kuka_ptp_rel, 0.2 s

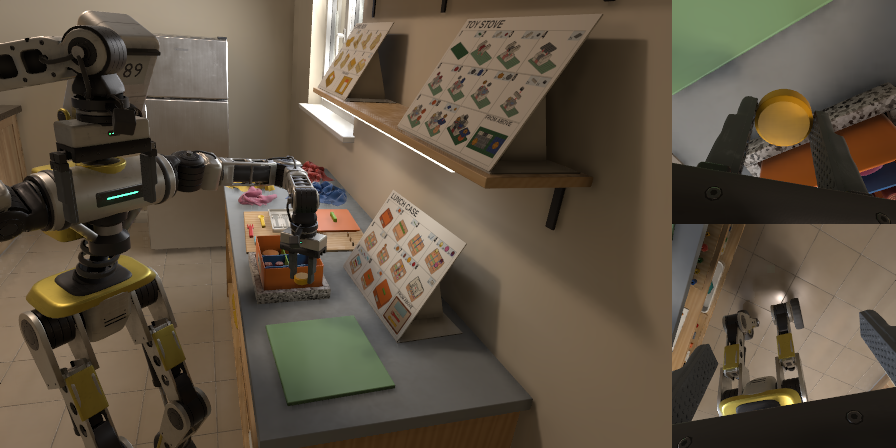R joints 153 27 -129 75 141 -103 34, 422 -198 453, 0 0 -100, 0 -100 0, 110. L joints 73 69 -73 115 -95 93 -35, 390 306 118, 1 0 -100, -99 -17 -1, 41. Torso joints 390. Base. Camera 1041 -544 697, -51 78 -37, 82 57 7

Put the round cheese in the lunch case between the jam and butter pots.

L: PTP_REL {A1 -1.05, A2 10.55, A3 1.45, A4 4.21, A5 2.56, A6 -1.35, A7 -5.86}
L: GRIP(38.8)
